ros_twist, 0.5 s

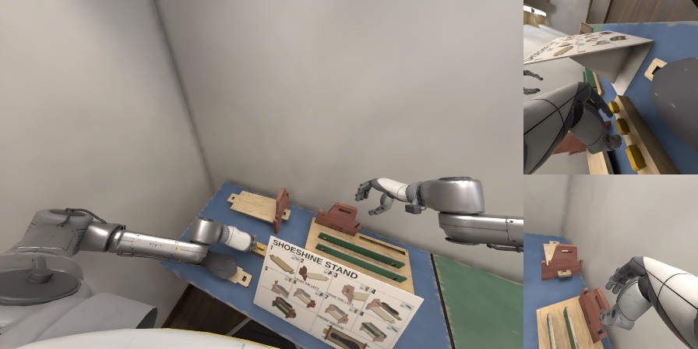R 553 -264 303, 1 16 -99, 88 47 8, 42, tips 14 22 134, 24 79 136, 6 80 135, -11 80 131. L 437 139 80, 52 -11 -85, 21 98 0, 23, tips 14 -23 134, 16 -78 136, 7 -47 80, -11 -43 71. Base. Camera 134 16 805, 69 14 -71, 20 -98 0

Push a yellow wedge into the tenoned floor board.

right_twist: {linear: {x: 0.000, y: 0.000, z: 0.000}, angular: {x: 0.00, y: 0.00, z: 0.00}}
right_gripper: {position: 0.042}
right_thumb: {thumb_x: 0.000, thumb_y: 0.000, thumb_z: 0.000}
right_index: {index_x: 0.000, index_y: 0.000, index_z: 0.000}
right_middle: {middle_x: 0.000, middle_y: 0.000, middle_z: 0.000}
right_ring: {ring_x: 0.000, ring_y: 0.000, ring_z: 0.000}
left_twist: {linear: {x: 0.000, y: 0.000, z: -0.037}, angular: {x: 0.00, y: 0.00, z: 0.00}}
left_gripper: {position: 0.023}
left_thumb: {thumb_x: 0.000, thumb_y: 0.000, thumb_z: 0.000}
left_index: {index_x: 0.000, index_y: 0.000, index_z: 0.000}
left_middle: {middle_x: 0.000, middle_y: 0.000, middle_z: 0.000}
left_ring: {ring_x: 0.000, ring_y: 0.000, ring_z: 0.000}
cmd_vel: {linear: {x: 0.000, y: 0.000}, angular: {z: 0.000}}
